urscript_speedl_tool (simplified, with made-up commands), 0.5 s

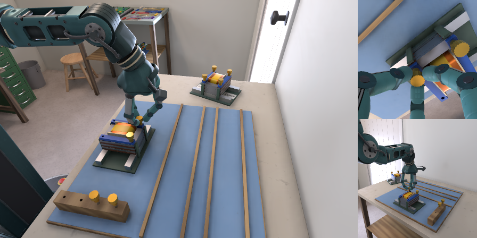R -117 353 434, -14 99 -2, -98 -14 -16, 16, tips 0 -16 152, 14 8 151, -14 8 152. Base. Camera 455, -2 64 77, 100 3 0

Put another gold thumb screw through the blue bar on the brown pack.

speedl(in_tool([0.001, -0.001, -0.002, 0.00, 0.01, -0.10]), a=5)
rq_move(207)
set_thumb([0.000, -0.015, 0.001])
set_index([0.011, 0.007, 0.001])
set_middle([-0.015, 0.010, 0.000])
set_base([0.000, 0.000, 0.000])
